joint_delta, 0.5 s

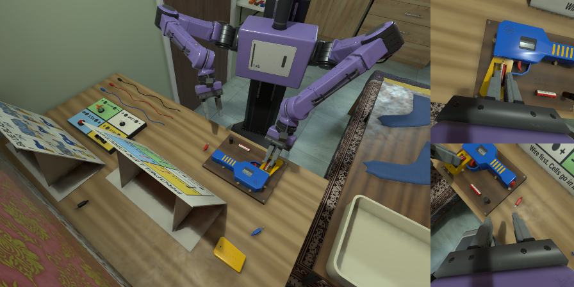R joints 130 56 59 119 85 63 1, 511 -143 116, 39 34 -85, 66 -75 0, 44. L joints 134 22 37 99 97 43 36, 603 115 51, 46 -12 -88, -26 -96 0, 13. Torso joints 580. Base. Camera 1100 77 707, -59 -21 -78, -35 94 1

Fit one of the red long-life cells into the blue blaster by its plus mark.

L502501501501501502499515 B500500500
